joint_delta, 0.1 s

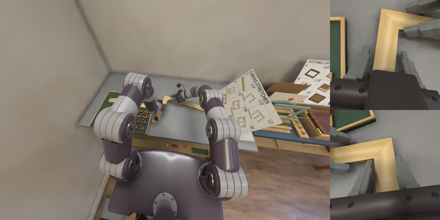R joints -8 65 20 51 -110 -50 -122, 609 49 25, 15 75 -64, 98 -20 0, 40. L joints -8 29 46 95 -7 -35 1, 537 111 23, 69 -16 -71, -23 -97 0, 56. Torso joints 731. Base. Camera 14 11 735, 55 8 -83, 15 -99 0

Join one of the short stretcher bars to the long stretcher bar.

R500502499498498499501490 L500491500507500502500500 B500500500
